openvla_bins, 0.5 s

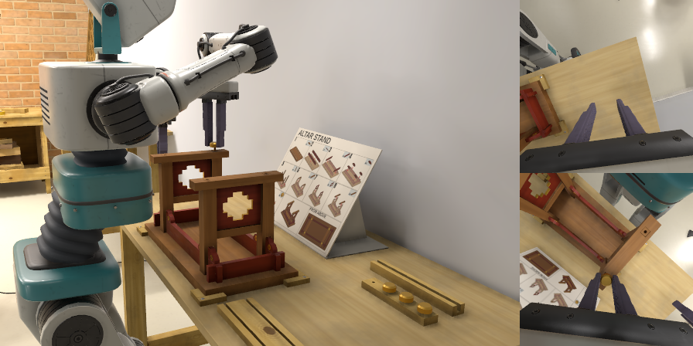R -123 -84 1417, -1 97 22, -85 -13 51, 27. L -315 -47 1682, -1 97 23, -30 -22 93, 49. Base. Camera 494, 1 -97 -22

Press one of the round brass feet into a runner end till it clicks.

129 130 127 128 128 128 1 128 128 128 128 128 128 98 128 128 128
